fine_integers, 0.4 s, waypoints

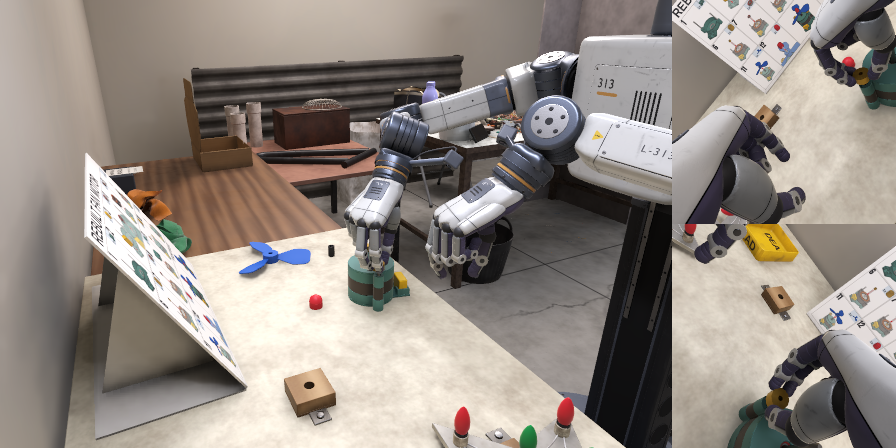R 592 -59 94, 2 4 -100, 87 50 3, 14, tips 15 31 124, 24 59 125, 7 60 125, -11 43 56, -22 42 51. L 549 96 143, 0 0 -100, -94 34 0, 17, tips 15 -24 124, 15 -69 125, 6 -43 74, -10 -40 67, -21 -39 60. Base. Camera 942 578 462, -36 -85 -38, -92 40 -2
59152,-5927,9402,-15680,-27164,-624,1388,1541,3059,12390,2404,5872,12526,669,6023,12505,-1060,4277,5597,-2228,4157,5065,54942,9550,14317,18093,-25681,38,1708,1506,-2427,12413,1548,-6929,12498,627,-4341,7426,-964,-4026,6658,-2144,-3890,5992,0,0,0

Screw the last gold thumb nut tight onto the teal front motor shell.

59152,-5927,8602,-15680,-27160,-621,0,1652,4331,12021,2274,5245,12308,625,5328,12208,-1033,4261,5616,-2178,4163,5095,54933,9466,14303,18093,-25678,33,1674,1522,-2413,12413,1537,-6948,12497,603,-4358,7353,-979,-4002,6624,-2134,-3894,5955,-72,7,0
